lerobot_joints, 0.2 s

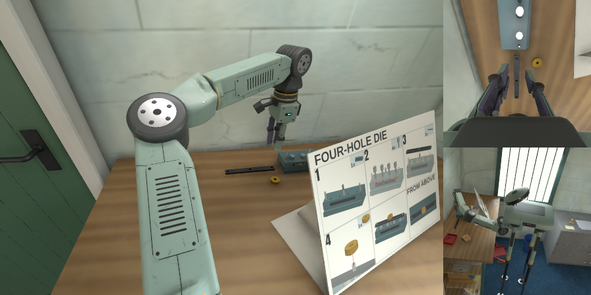R joints -25 115 86 79 66 98 -154, 759 -170 1000, 1 0 -100, -99 -13 -1, 32. Torso joints 607. Base. Camera 244 1 1352, 81 1 -59, 1 -100 0
{"j1.pos": -25.5, "j2.pos": 115.3, "j3.pos": 86.2, "j4.pos": 79.4, "j5.pos": 65.9, "j6.pos": 97.7, "j7.pos": -154.1, "grip.pos": 26, "t1.pos": 607.1, "forward.pos": 0.0, "left.pos": 0.0, "turn_left.pos": 0.0}

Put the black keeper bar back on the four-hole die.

{"j1.pos": -32.8, "j2.pos": 114.9, "j3.pos": 85.0, "j4.pos": 84.1, "j5.pos": 65.6, "j6.pos": 97.1, "j7.pos": -151.6, "grip.pos": 26, "t1.pos": 607.0, "forward.pos": 0.0, "left.pos": 0.0, "turn_left.pos": 0.0}
